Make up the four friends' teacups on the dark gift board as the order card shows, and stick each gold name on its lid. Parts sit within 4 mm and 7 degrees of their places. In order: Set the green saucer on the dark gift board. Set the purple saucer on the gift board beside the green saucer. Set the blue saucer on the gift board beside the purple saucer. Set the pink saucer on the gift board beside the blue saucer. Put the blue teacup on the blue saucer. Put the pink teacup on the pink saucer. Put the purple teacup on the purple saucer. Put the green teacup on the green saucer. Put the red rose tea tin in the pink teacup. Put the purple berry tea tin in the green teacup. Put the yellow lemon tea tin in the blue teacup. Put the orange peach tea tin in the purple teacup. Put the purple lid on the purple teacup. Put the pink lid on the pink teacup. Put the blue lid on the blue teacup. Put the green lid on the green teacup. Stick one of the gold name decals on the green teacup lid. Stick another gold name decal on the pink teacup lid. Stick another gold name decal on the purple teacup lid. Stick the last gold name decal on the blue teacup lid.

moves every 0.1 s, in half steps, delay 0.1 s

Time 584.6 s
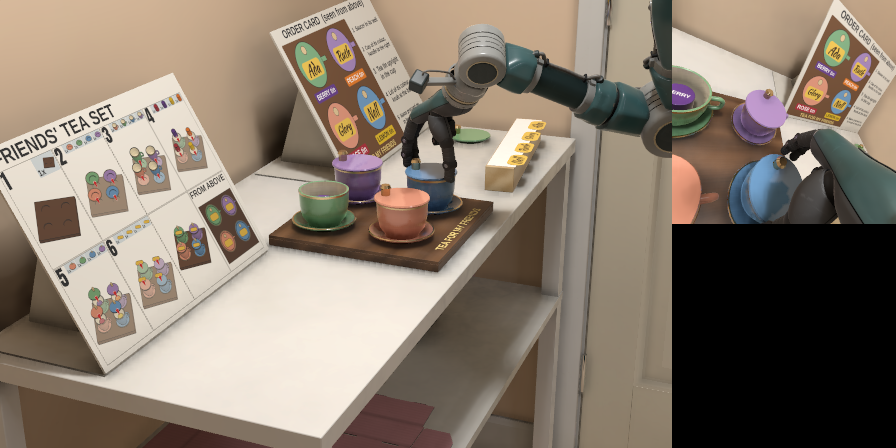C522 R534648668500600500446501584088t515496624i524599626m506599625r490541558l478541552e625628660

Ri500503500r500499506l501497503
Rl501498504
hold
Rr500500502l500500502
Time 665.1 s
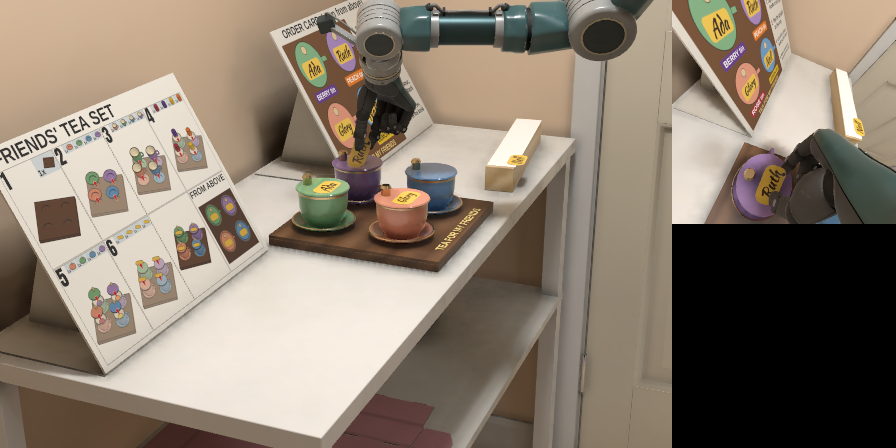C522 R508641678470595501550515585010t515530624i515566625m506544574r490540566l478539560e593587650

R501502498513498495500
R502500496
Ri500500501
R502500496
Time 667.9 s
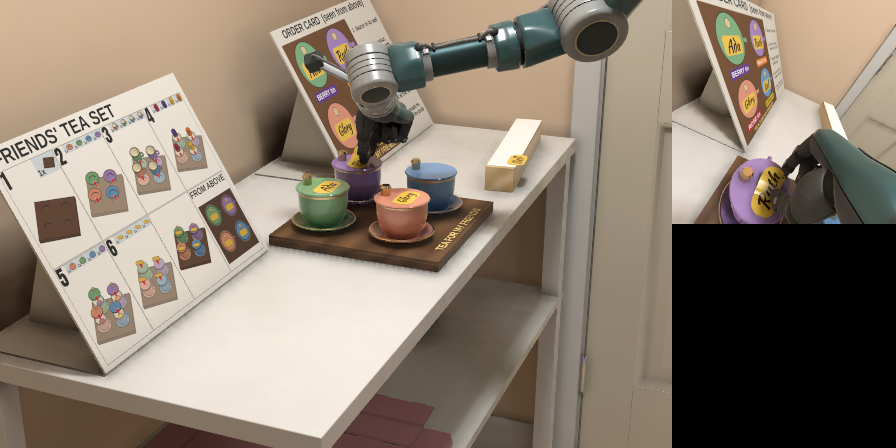C522 R509646679481595524544486589003t515534623i516560624m506544569r490540562l479540556e589586646

R504502502t500494501i500506501m500500502r500500502
R505502504t499492501i499507500m500500502r500499503l500499503
R505504504t499492501i499507500m500500502r500500502
R506502507t499490501i499509500m500500502r500500502l500500502
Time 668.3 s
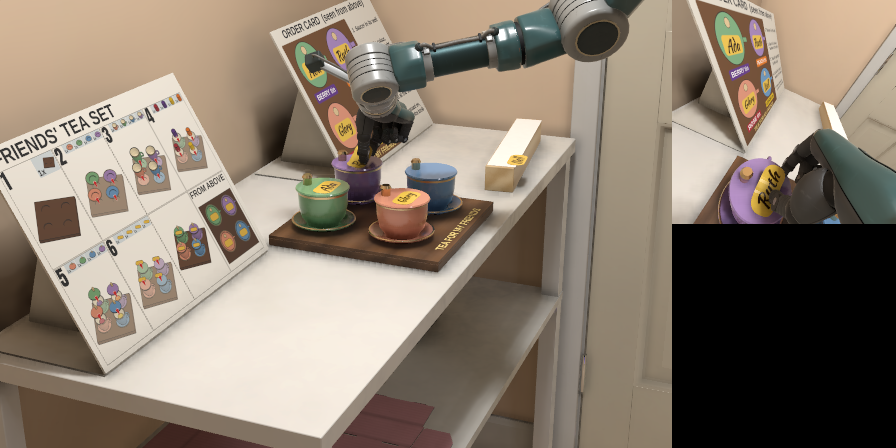C522 R509646680481595524544487589008t516531623i516564625m506544571r490540564l479539558e589586646

R506502507t499489502i499507501m500500502
R507504505t500487501i500505500m500500502r500500501
R506504502t499488500i500502500
R504506502t499489500
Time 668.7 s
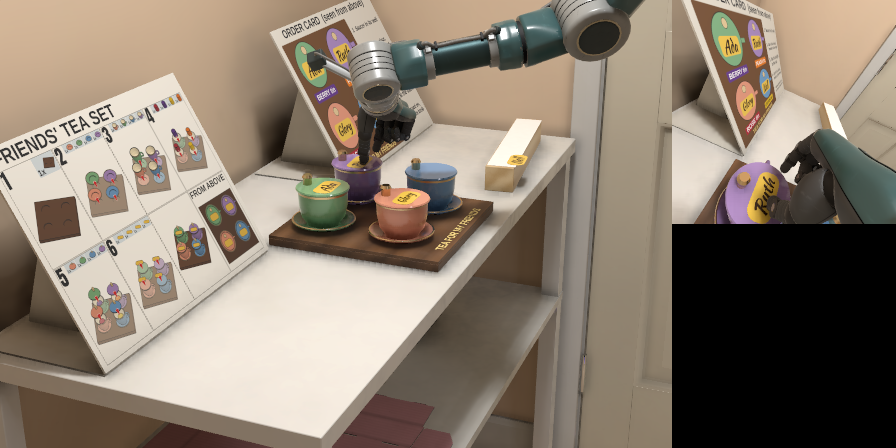C522 R510646682481595524545487588020t516523624i515573625m506544574r490540566l478539559e590586647

Rt499490500
R502504496t499492501
hold
hold
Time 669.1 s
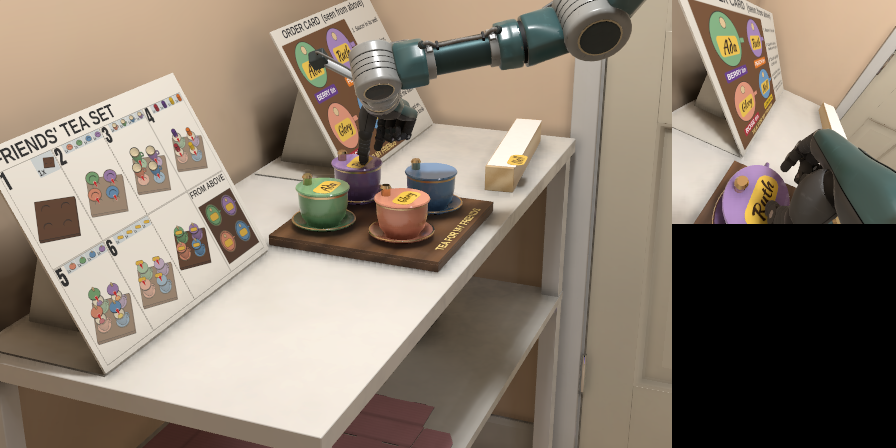C522 R510646682481595524545487589025t515519624i515573625m506544574r490540566l478539560e590586648

R500494496
R499486493497500501500t499494501
R491484490490502504500t499496501
R483484482482502508500t500504500
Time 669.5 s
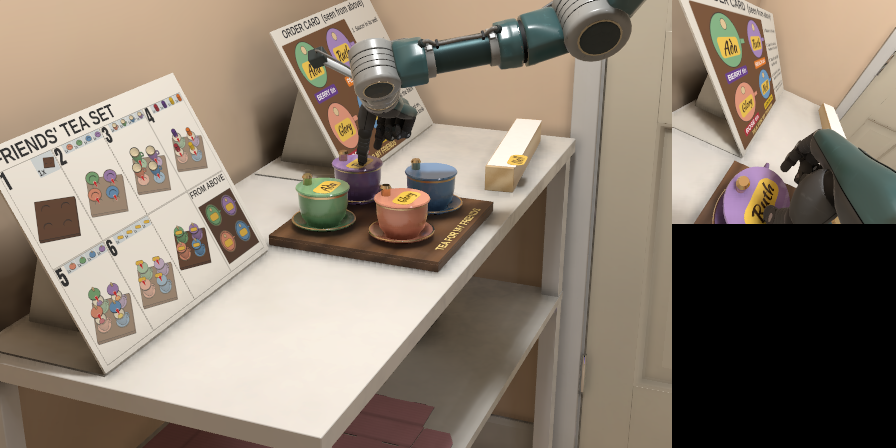C522 R510644681480595523545488589030t514513625i515573625m506544574r490540566l478539560e590586648

R477488477476502510500t501507500
R472492473473502513500
R476504475478504511500
R483514478487502505500
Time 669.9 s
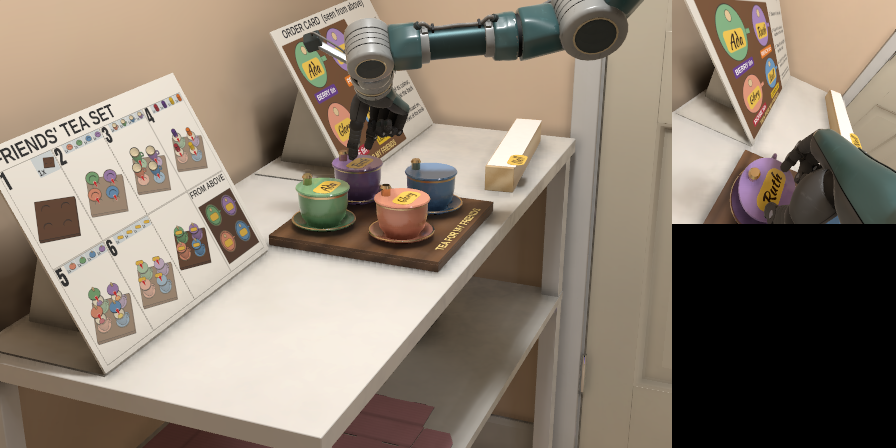C522 R505643677474596507546506588024t515519625i515573625m506544574r490540566l478539560e588586647

R492520484
R498518490
R502512494
R503504497
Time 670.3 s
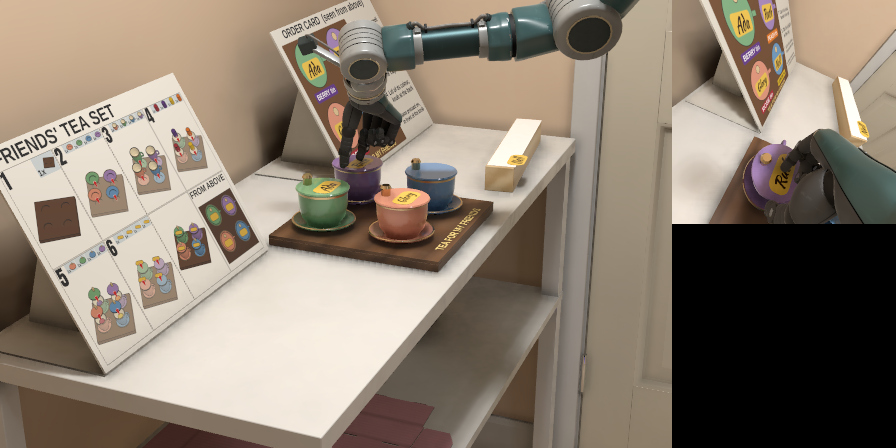C522 R502646674473596504547510588024t515520625i515573625m506544574r490540566l478539560e587585645

R503496499
R504490502
R509490515
R514496523
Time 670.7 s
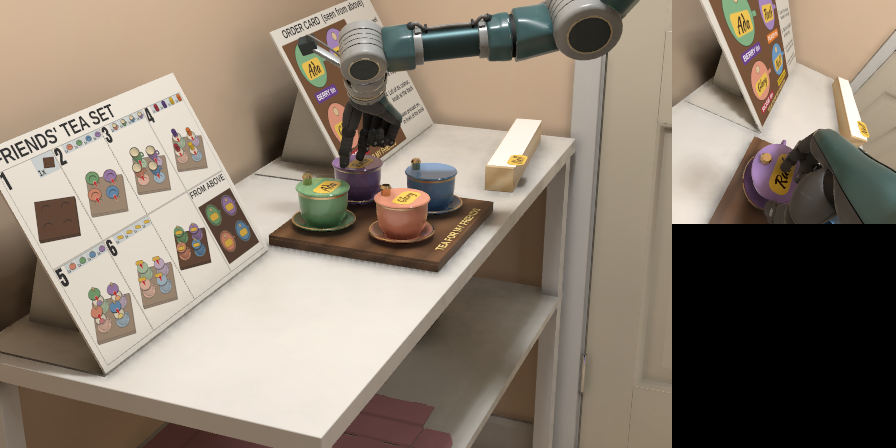C522 R503645675473596504547510588024t515520625i515573625m506544574r490540566l478539560e588586646

R513504521
R508512508
R503510499
hold
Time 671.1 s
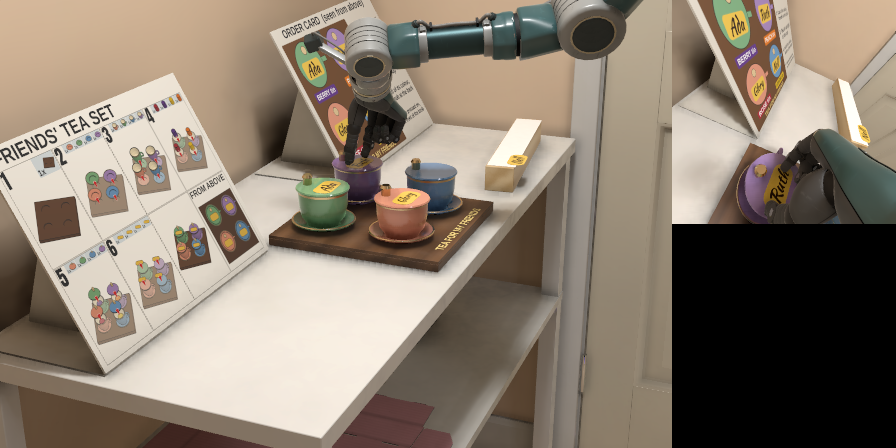C522 R505646679473596504547510588024t515520625i515573625m506544574r490540566l478539560e589586647

hold
R500496496497500501500
R502488496t500503500i500499501
R504480500495502502500t500505499i500496500
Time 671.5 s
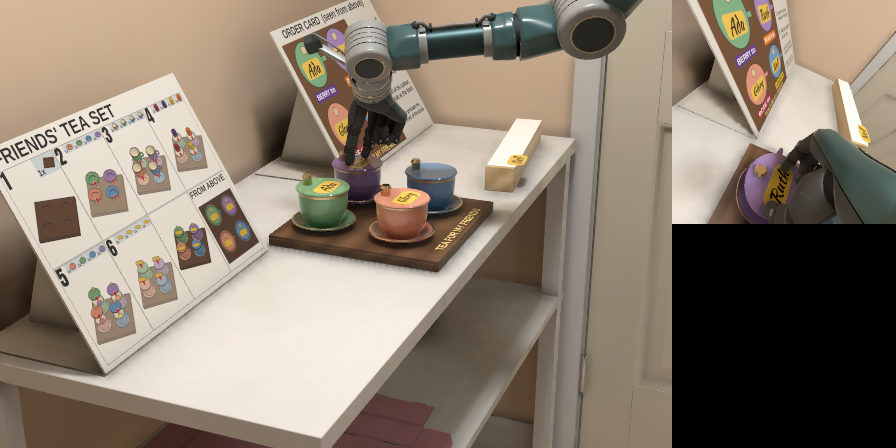C522 R505646678473596503547510588024t515520625i515573625m506544574r490540566l478539560e589586647

R511474505490504504500t500505500i500495500
R518472508482506508500t500505500i500494500
R524472510478506511500t500504500i500495500e532504528
R524474510478506511500t500501500i500498500e530504527
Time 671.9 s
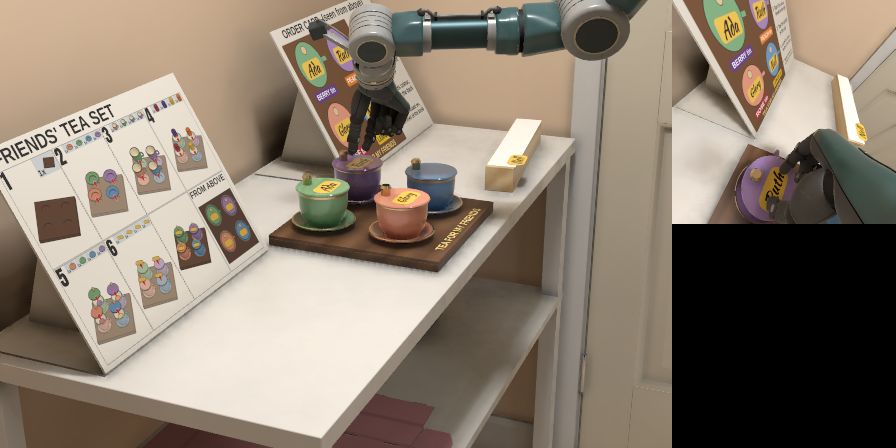C522 R507641680469595496549520585015t515526625i515568626m506544574r490540566l478539560e594587651

R520476510479506509500t500510498i501490498m500500499r500500499l501500499
R514482504485504505500t500502500i500498500m500499500r500500501l501500500
R508488501490502502500t500506499i500494499r500501500
R505494498t499497501i499503501m500500501r500500501
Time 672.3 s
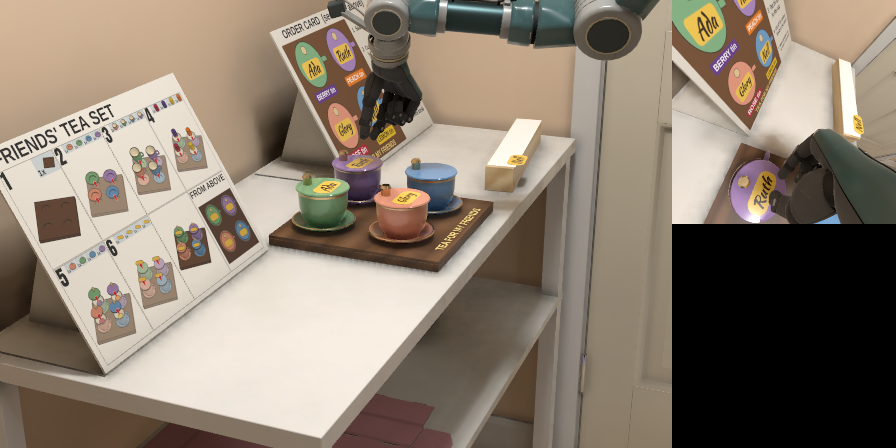C522 R510637681464592485550533580006t515532624i516561625m507543574r490540566l479539559e598588654

hold
hold
Rt500499500
hold
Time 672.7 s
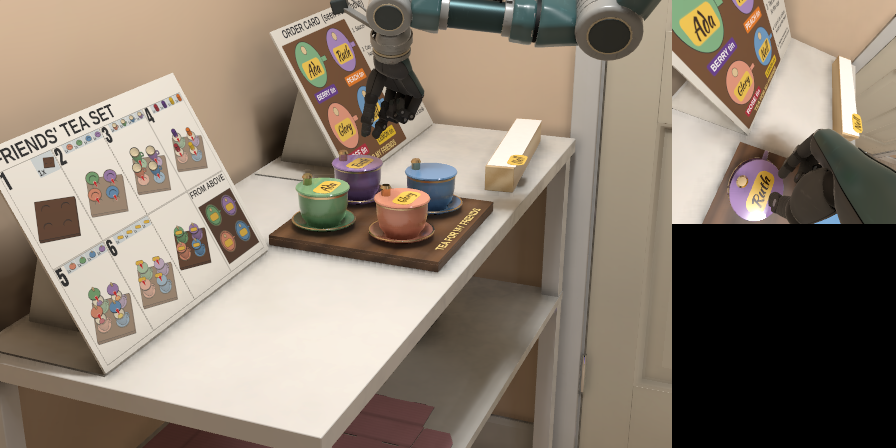C522 R511636681464592484550534580009t515529624i515564626m507544575r490540566l479539560e598588654

Rt500496500i500505500
R499500497t500490500i500510500
R497502497501500498500t500486500i500515500
R497502497502500494500t500483500i500517500
R495502496505500493500t500482500i500517500
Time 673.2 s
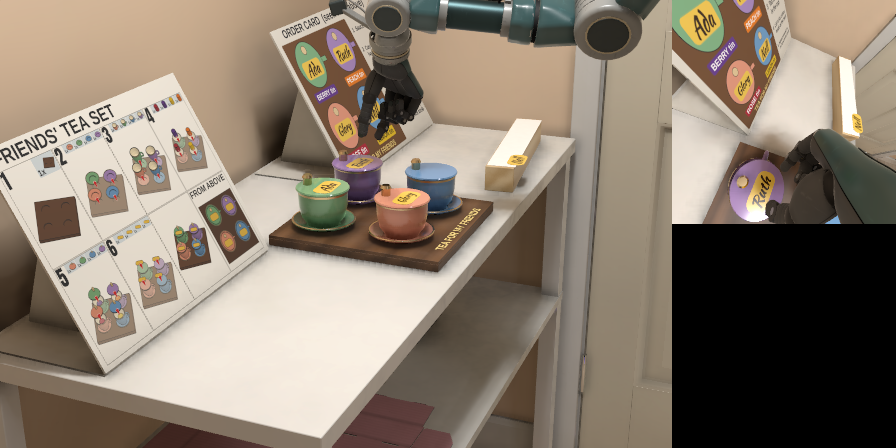C522 R510637681465592484551533580031t515515625i515579626m507544575r490540566l479539560e597587654

R493506495506500492500t500482500i500517500
R492510494505498489500t500483499i500516499
R491510496506498485500
R491510496507498483500
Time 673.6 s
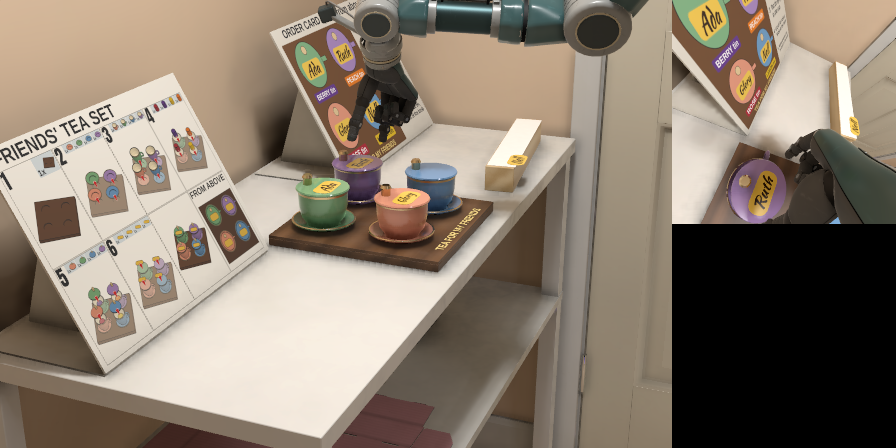C522 R509639681473595488553526581062t514494624i515600625m507544575r490540566l479539560e592585653

R490510494507498483500t501498500i500501500
R490512494509498484500
R488512493509498482500
R487512495509498482500
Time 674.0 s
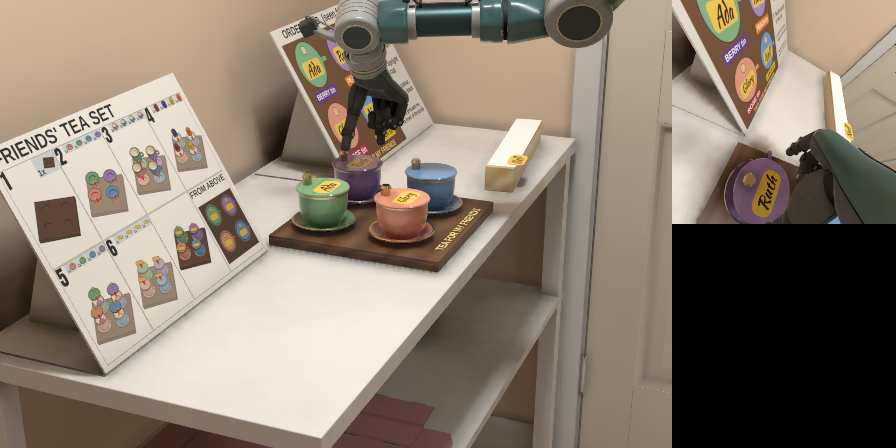C522 R507642681484598493554515583065t515492624i515601625m507544575r490540566l479539560e583581650

R487512495507498483500
R492510494506500485500
R493508495507500488500
R493506495506498490500
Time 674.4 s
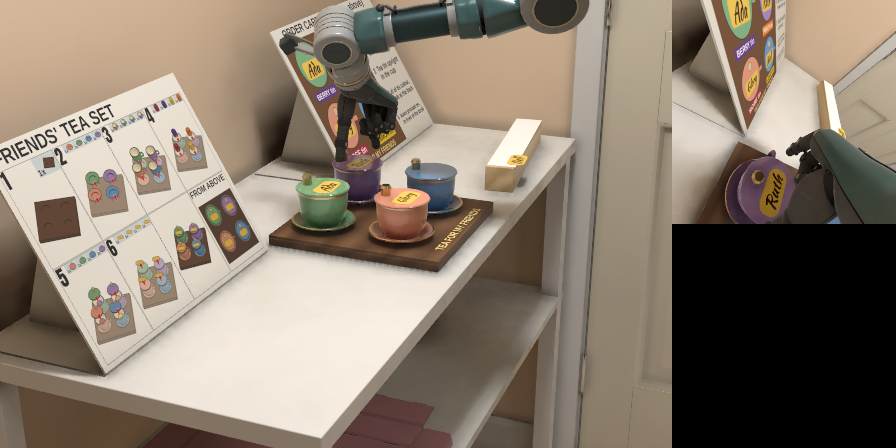C522 R505644680495600497554505584065t515492624i515601625m507544575r490540566l479539560e574574646

R495506496504498491500
hold
R500500496502500496500
Rt500498500i500502500
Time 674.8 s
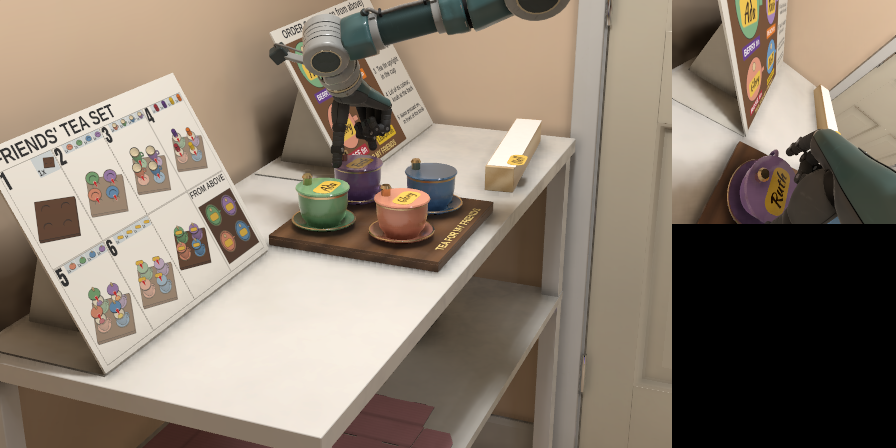C522 R504646680500600500554500584065t515492624i515601625m507544575r490540566l479539560e568570643

hold
hold
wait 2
Ri500502499
R503502497
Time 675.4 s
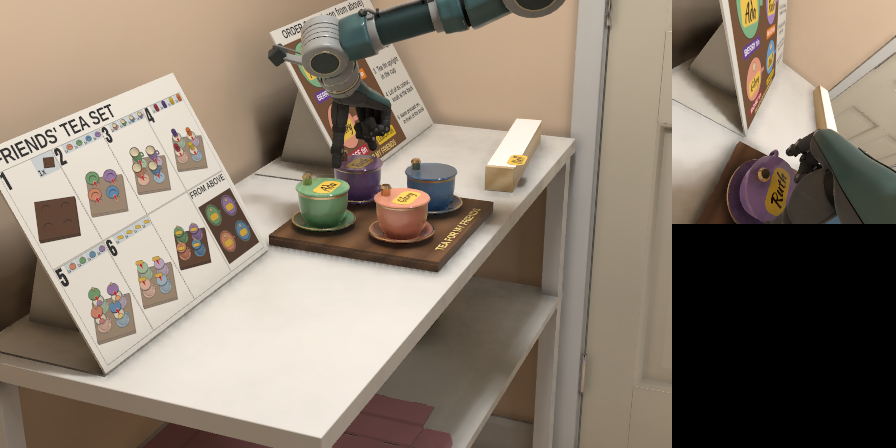C522 R504645680500600500554500584067t515490624i515600625m507544575r490540566l479539560e568569642

R503508497
R502514496
R502516494
R503510497
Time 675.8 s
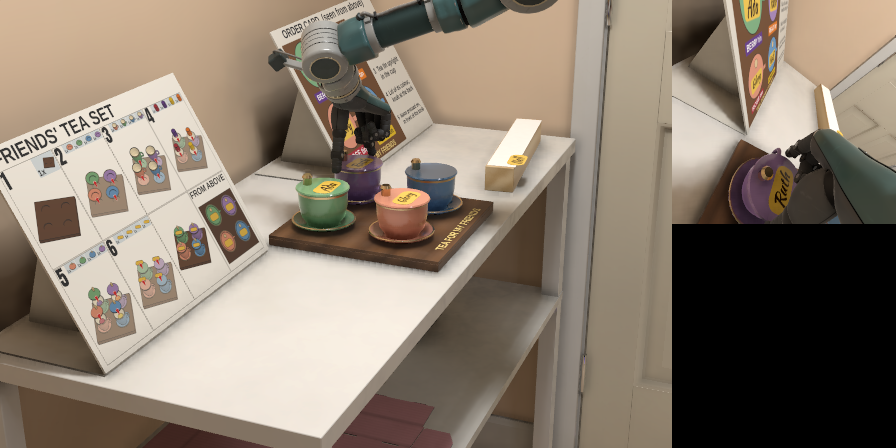C522 R503648680500600500554500584066t515490624i515599626m507544575r490540566l479539560e564566640

Ri500505499
R505498498i500505499
Ri500504499
Rt500507501i500494501
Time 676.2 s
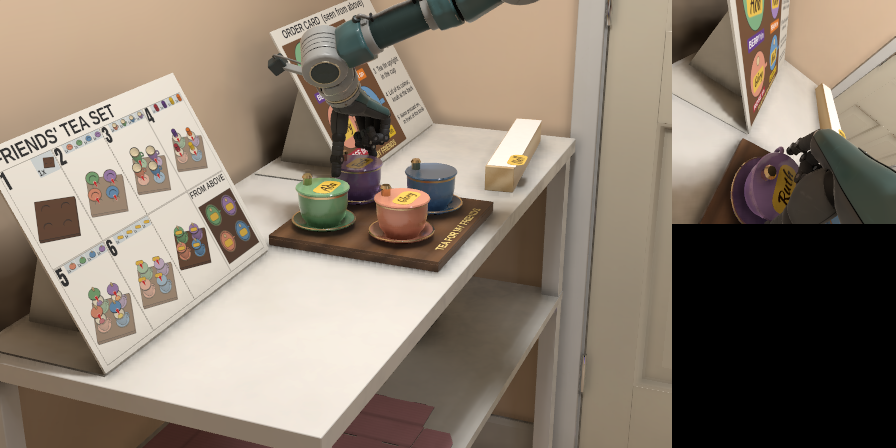C522 R503649681500600500554500584068t515490624i515603625m507544575r490540566l479539560e563564639

Rt500513501i500488501
Rt500512500i500487500
Rt500510500i500502500
R504496495t499500500i500498501r500500499
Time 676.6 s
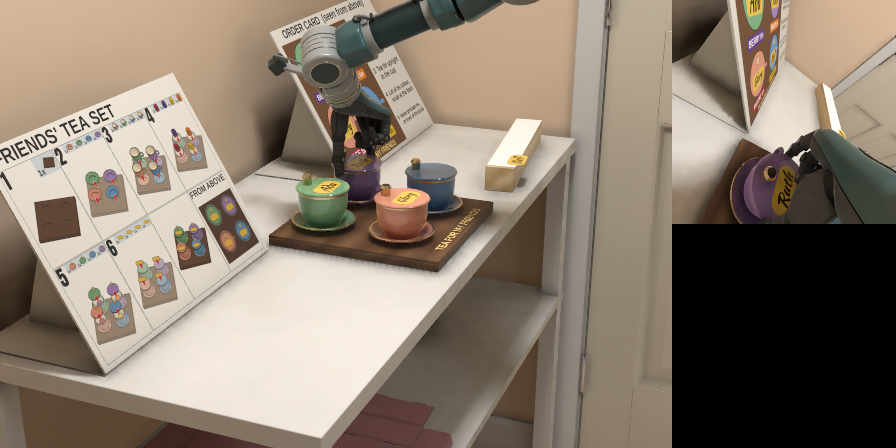C522 R503649681500600500554500584054t515502625i515598625m507544575r490540566l479539560e563564639

Rt499501501i500493501m500500497r500500497l500500498
Rt500500501i500490501
Rt501504501m500500497r500500497l500500497
Rt501506501i500495501m500500497r500500497
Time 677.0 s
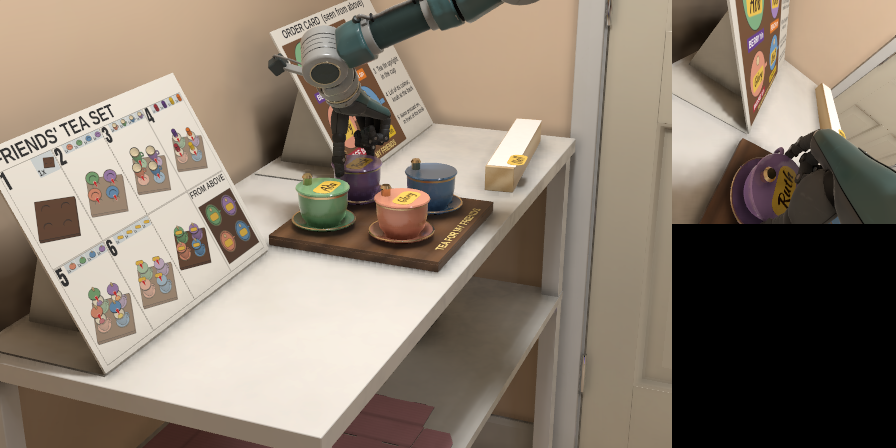C522 R503649681500600500554500584055t515499625i515594626m507544572r490540563l479539557e563564639

Rm500500497l500500498
Rt500505500m500500497r500501498l500501498
Rm500500497
Rt500504500r499501498l500501498
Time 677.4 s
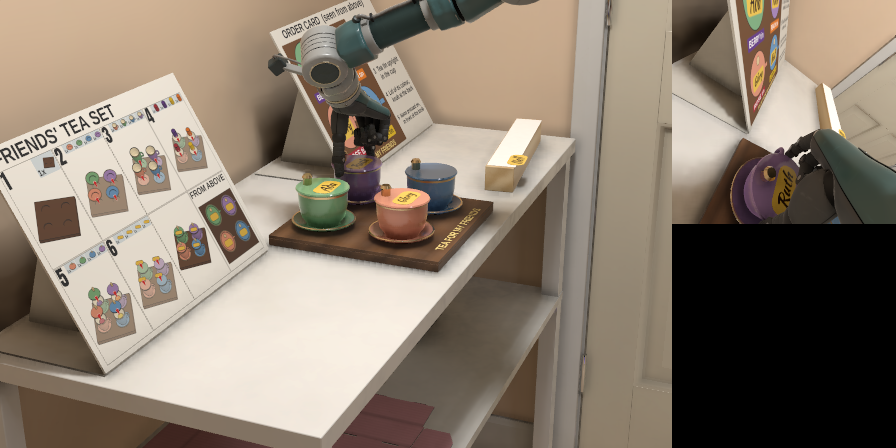C522 R503649680500600500554500584054t515500625i515595626m507544567r491541560l479540555e563564639

hold
hold
R505496498500496500500
R506496500500494500500
R509496504502494501500
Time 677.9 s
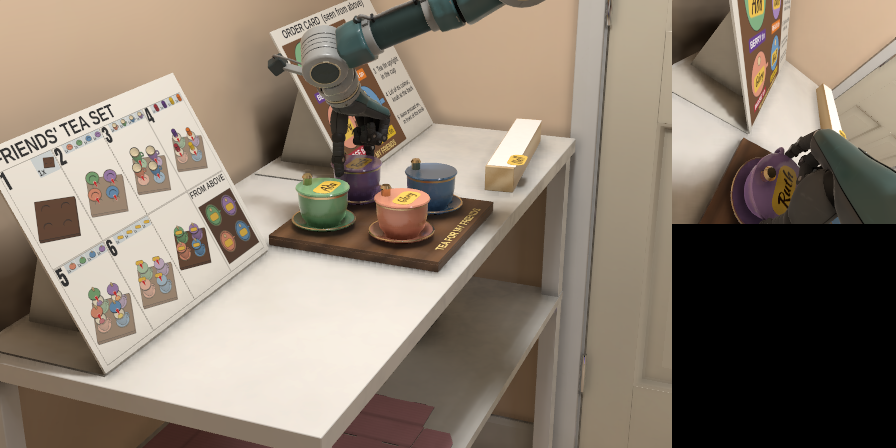C522 R503649681500600499552500585054t515500625i515595626m507544567r490541559l478541553e565567640

R507496505502494501500
R506496502
R504496500500498500500t500503500i500496500r500501500
Rt500501500i500499500
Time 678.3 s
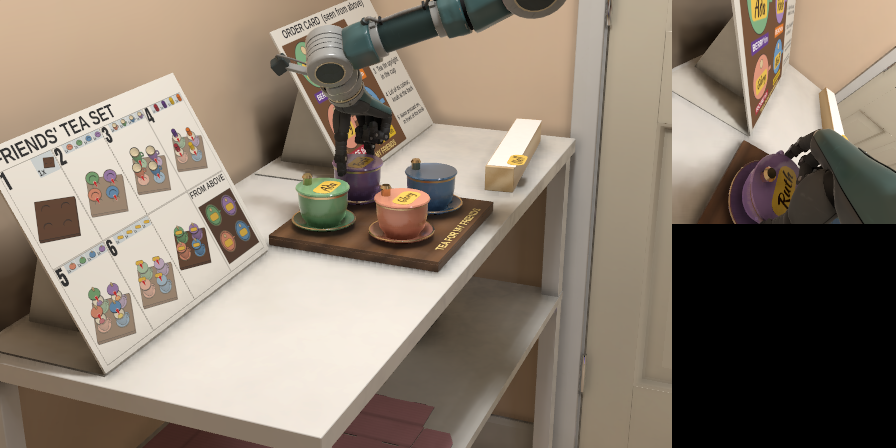C522 R504649682500600500550500587055t515499625i515594626m507544567r490541559l478541553e568570642

R503494497t500500501i500501500r500499500
Rt500499500i500502500r500499500
R502494496t500499500i500502500
R503494497t500498500i500503500
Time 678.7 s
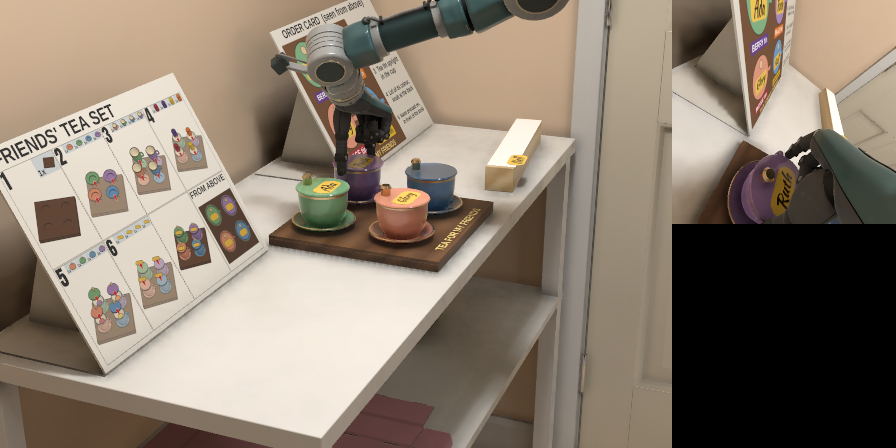C522 R504649682500600500550500587057t515498625i515596626m507544567r490540559l478541553e568570642

R502492496t500494499i500506499m500500501r500500501l500500501
R503490497t500494499m500500504r500500502l500500503
R502484494m500500506
R503476493r500500502l500500503
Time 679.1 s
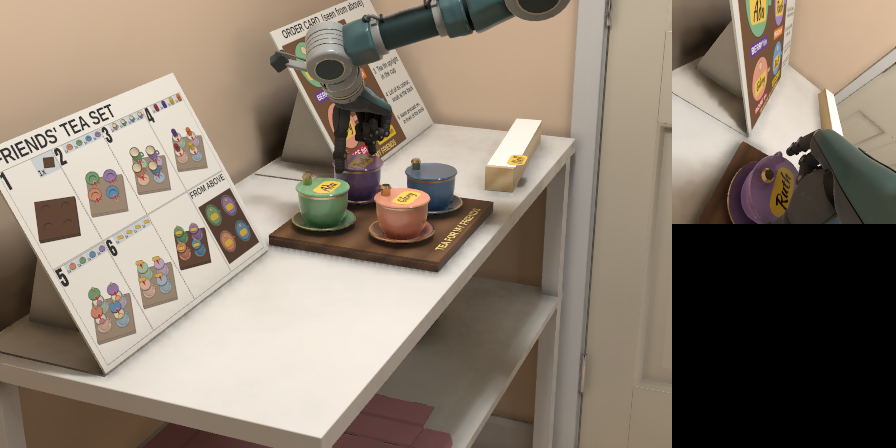C522 R504647681500600500550500587066t515492624i515602625m507544570r490540561l478540556e569571643

R501470492t500499500i500501500m500500503r500500502
R500470494m500500502r500500502l500500502e507500514
R500478494r500500502
R502488496r500500502
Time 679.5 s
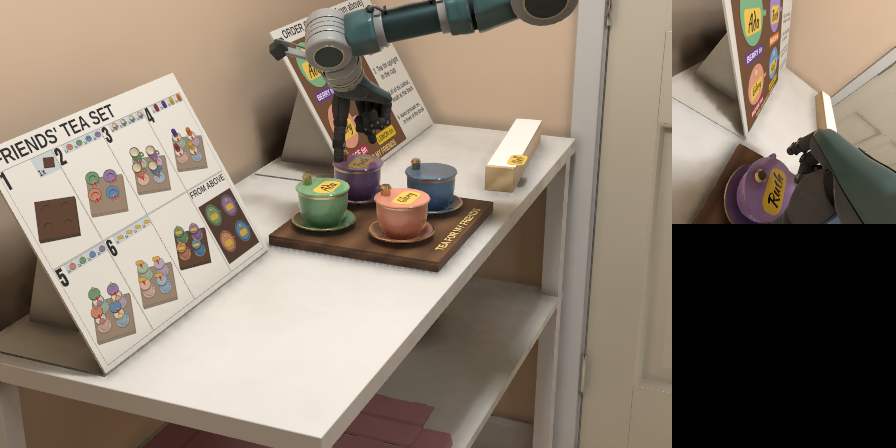C522 R504642680500600500549500587068t515491624i515603625m507544574r490540563l478540558e572572646

Rr500500502l501499501
Rr500500502
hold
Rl500499501
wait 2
R503496497
hold
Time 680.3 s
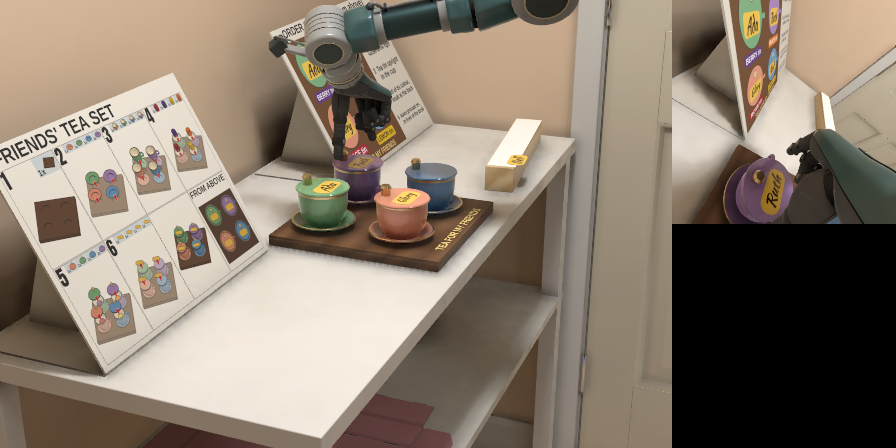C522 R504642680500600500550500587068t515491624i515603625m507544574r490540566l478539560e572573646

hold
hold
R503490497t500505501i500497501
R509480499499500502500t500510501i500492501
R526476506497500503500t500513500i500488500
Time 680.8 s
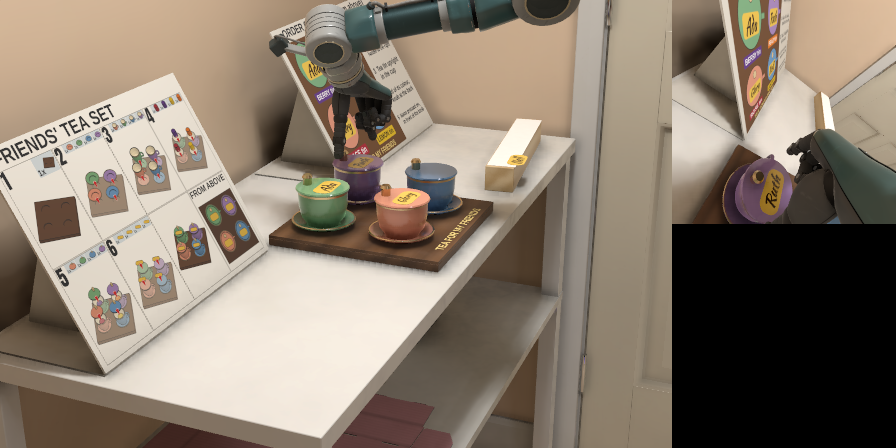C522 R504640680499600500549501587061t515496625i515599626m507544574r490540566l478539560e574574647

R547482517493500506500t500511500i500490500
R569494526489500511500t500510500i500491500
R585506531488500514500t500512500i500488500
R594514535486500514500t500512500
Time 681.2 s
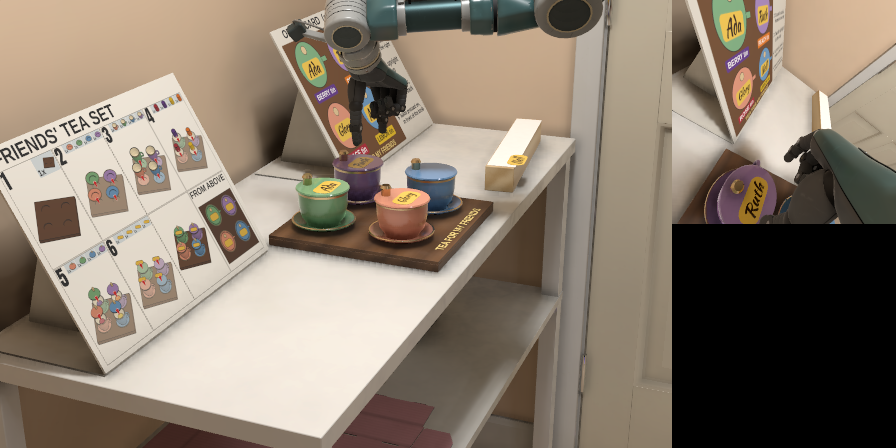C522 R514638684494600494549508587042t515508625i515587626m507544574r490540566l478539560e591583656

R596516535486500514500t500510500i500490500
R596516535485500515500t500509500i500489500e613522540
R596516535485500515500t500509500i500487500
R598514536485502515500t500510500i500494500
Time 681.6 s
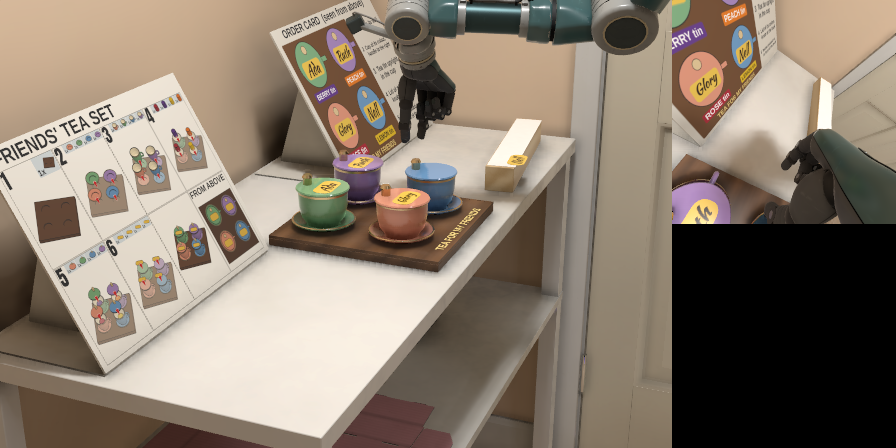C522 R532641691484597484548522585022t515521625i515572626m507544574r490540566l478539560e614588663

R598516536483502515500t500504500i500494500
R596516535485500515500t500500499i500497499
R596516535485500515500t500504498i501492498m500500499r500500499l501501499
R596516535486500514500t500502500i500499500m499500500r500500501l501500500
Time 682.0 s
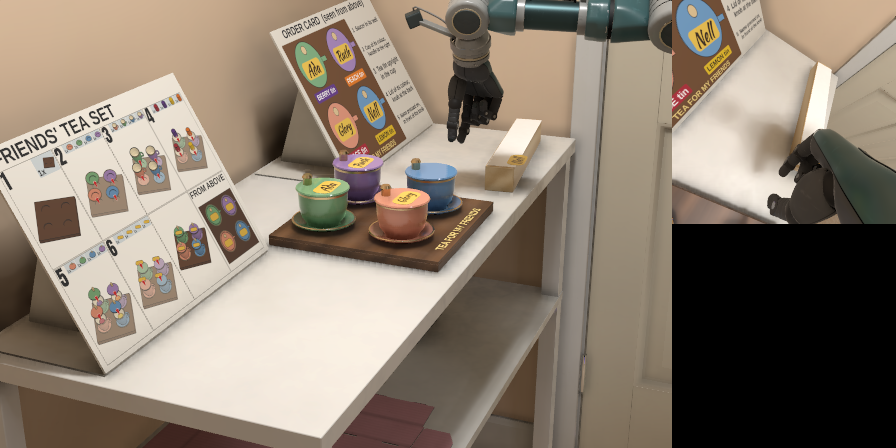C522 R551645698474593474545536582012t515527624i515564625m507544574r490540566l478539560e636588666

R598516536486500514500t500503500i500498500r500500499l500500499e597474512
R596516535485500515500t500503499i500497499m500500497r500500497l500500498e591472510
R592516534485500515500t500500501i500501500m500500501r499500500l500501500e585472505
R579514528486500512500t500499501r500500501l500500501
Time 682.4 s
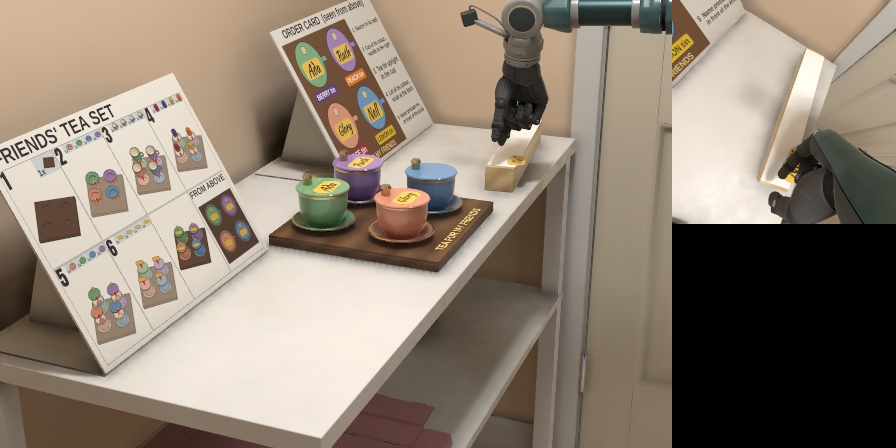C522 R570648706464586464541549577006t515531623i516560624m506544572r490540564l479539558e655583668

R564510524490500509500m500500502r500500502
R543506516493500506500
R529504508496500505500
R514502502
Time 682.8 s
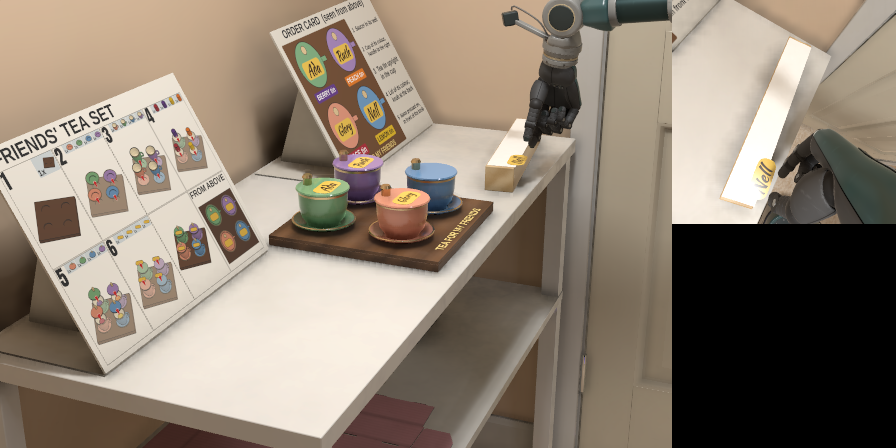C522 R582650710459581458538556574009t515529625i515564625m506544574r490540566l478539560e662580667

hold
hold
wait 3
R499500497
hold
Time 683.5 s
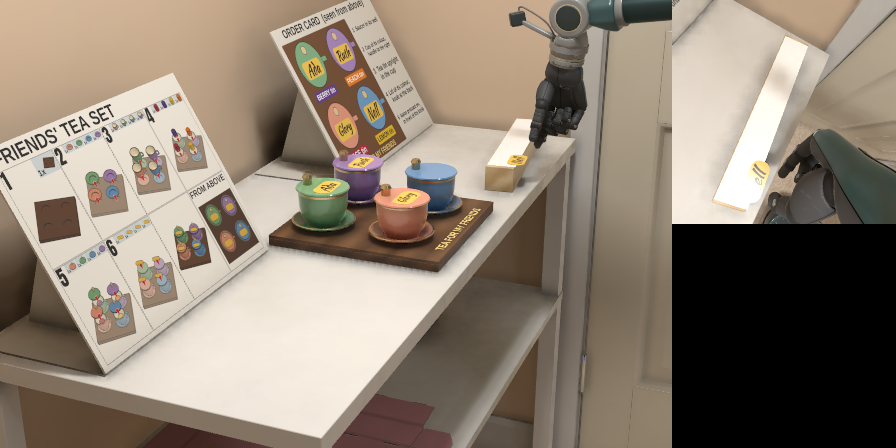C522 R583651710459581458537557573009t515529625i515564625m506544574r490540566l478539560e663580667

R499500497
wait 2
R501512498
R498526499
R492538499
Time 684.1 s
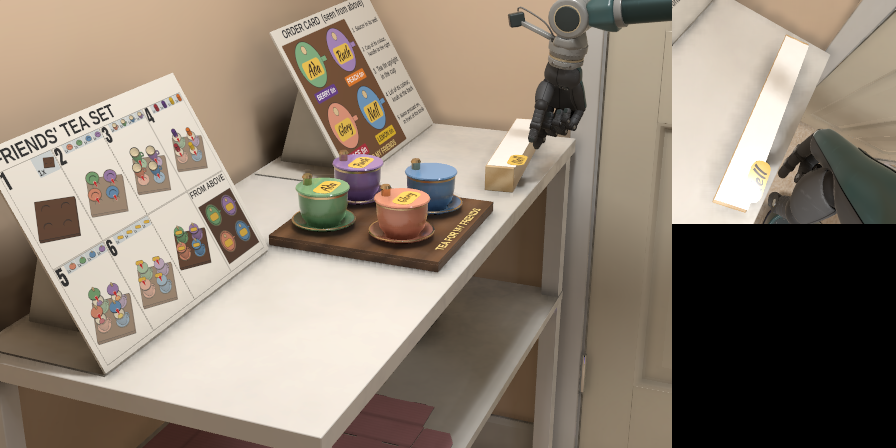C522 R582652710459581458537557573009t515529625i515564625m506544574r490540566l478539560e661581667

R485538500
R480524501
R480506502t500504500i500499501
R487492499t500507500i500496501
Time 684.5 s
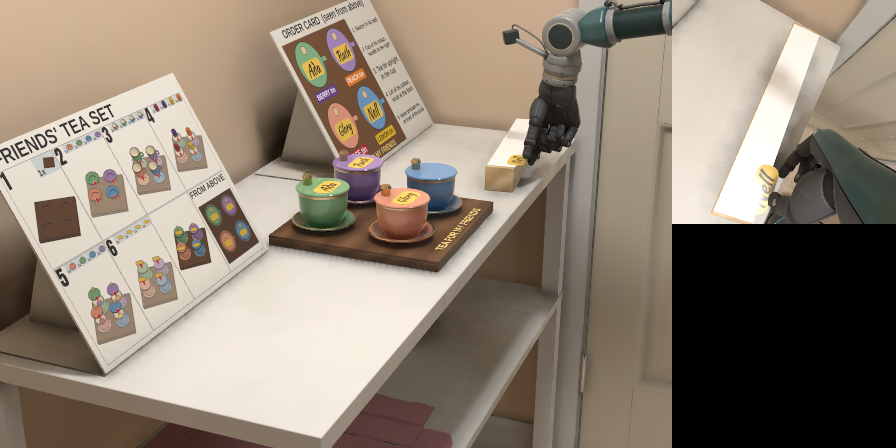C522 R579658711459581458537557573009t515530625i515564625m506544574r490540566l478539560e656583666

R493488495i500495500
R500486496t500506499i501492499
R502490496t500506500i501492500
R504496500i500498500
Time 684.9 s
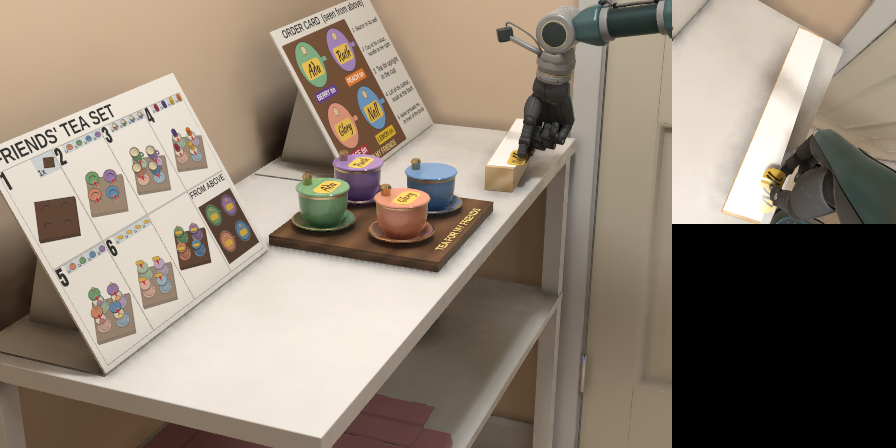C522 R578657711459581458537557573000t515538624i516558626m506544574r490540566l478539560e656583667

R504498502t500504500i500500499
R505500504t500503499i501491498
R504500502t500507498i502488497m500500497r500501498l501500498
Rr500500497
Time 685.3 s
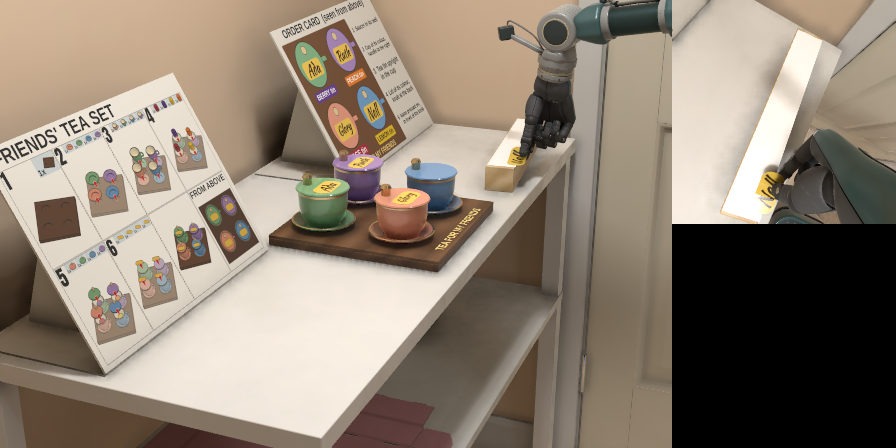C522 R578657712459581458537557573000t515541625i516554626m506544574r490540566l478539560e657583667

Rm500500497r500500497l501500497
R501498498m500500497r500500497
Ri501493498m500500497r500500497l500500498
Rm500500497l500501498
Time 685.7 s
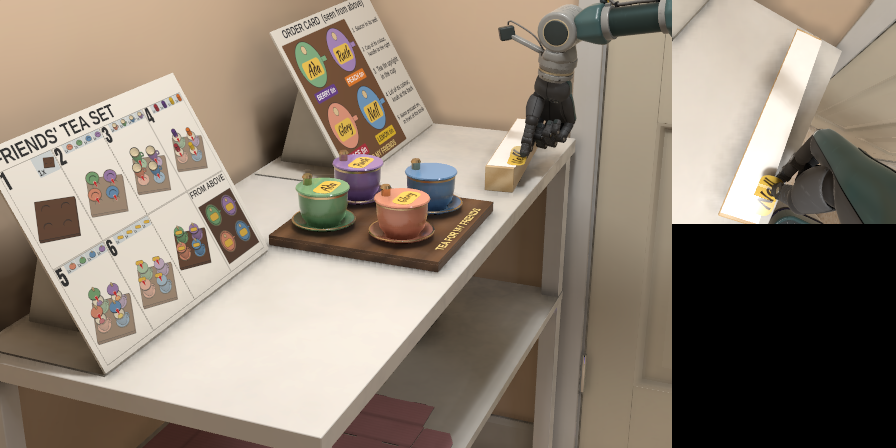C522 R579657712459581458537557573000t515541625i517552626m506544570r490540562l479539556e657583667

Rm500500497r500501498l500501498
hold
R503498499
hold
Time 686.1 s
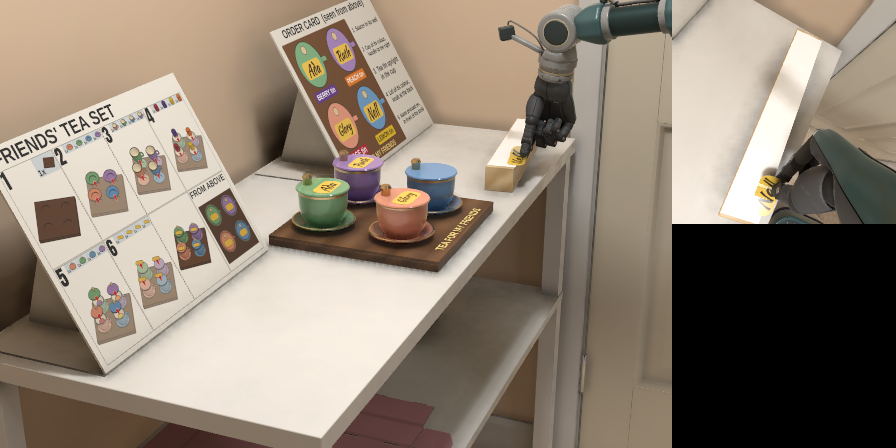C522 R579657712459581458537557573000t515540625i517552626m506544566r490541560l479540554e657583667

hold
R500492496
R500484494
R499476491
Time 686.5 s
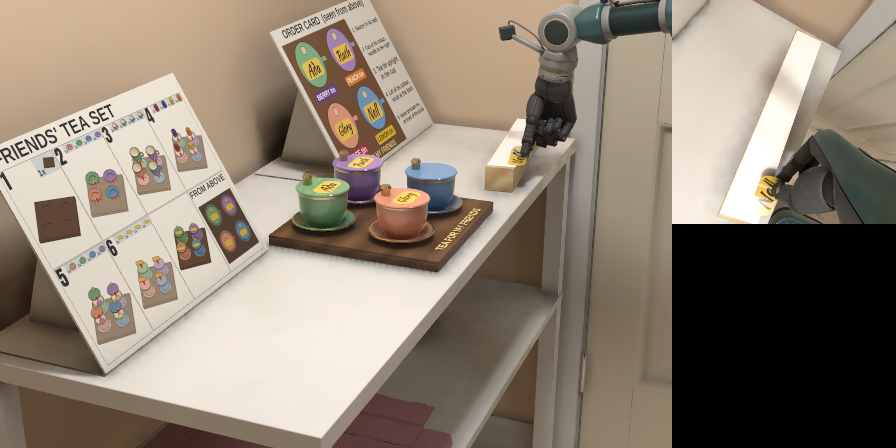C522 R579656712459581458537557573000t515541625i517552626m506544566r490541560l479540554e657583667

R499472487
R497466486
R495462485t501505498i501495498r500501499
R490462483502502501500t500502499i500498499r500500499
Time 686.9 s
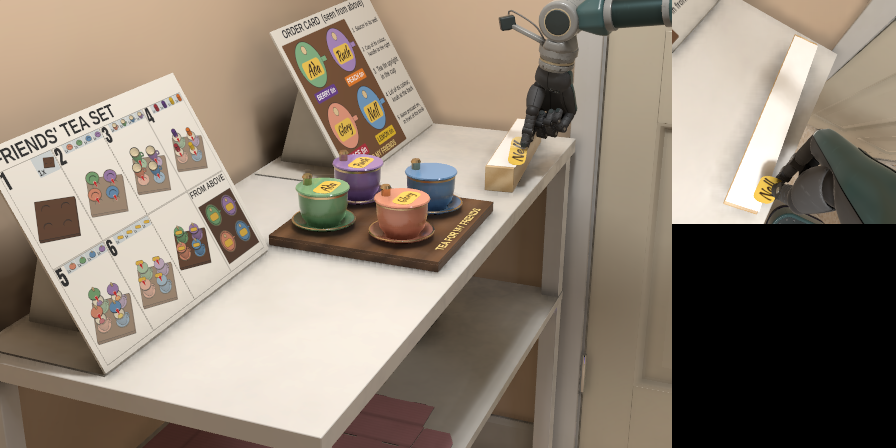C522 R578650710459581458537557573000t515541625i517552626m506544566r490541560l479540554e659581667

R480468475503502499500t500499500i500501500r500499500
R464472457505502498500t500498500r500500501e489504500
R446474437508504497500t500498500i500502500
R433472422510504496500t500497500i500502500
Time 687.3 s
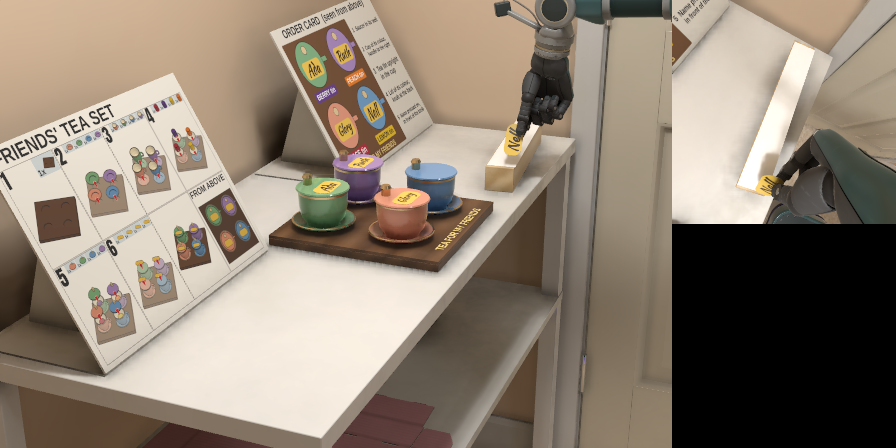C522 R573644704459582461539554574000t515539625i516553626m506544566r490541560l479540554e658582667

R427472416510504496500t500495500i499507500m500500501r500500501l500500501
R425472415510506496500t500491500i498512500m500499503r500500502l500499502
R427474416510506496500t500493500i498512499m500498504l500498503
R427474416510506496500t500496500i499509499m500499504r500500502l501499503
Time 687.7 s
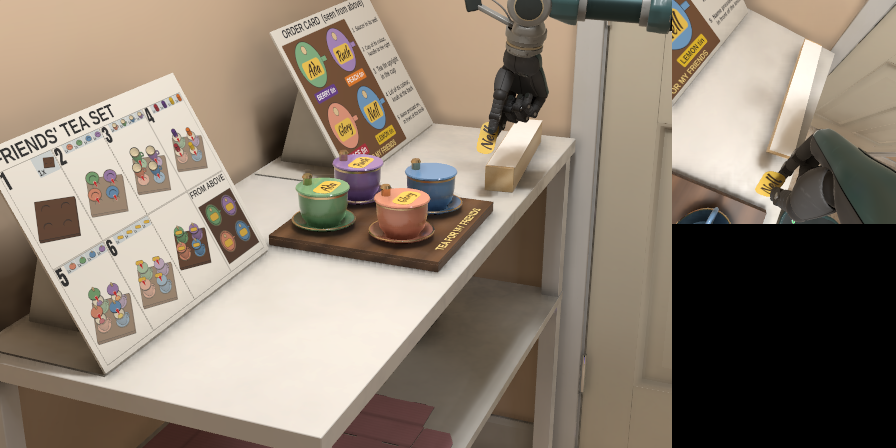C522 R558639688460586469544548576005t515532625i515562626m506543569r490541562l478539556e646589662

R427474416510504498500i499505499r500500502e426524476
R429474416510504498500m500500502l500500502e424522475
R433478422510504498500i499500500m500500502r500500502e425518473
R447486435508504497500i500498501m500501502l500500501
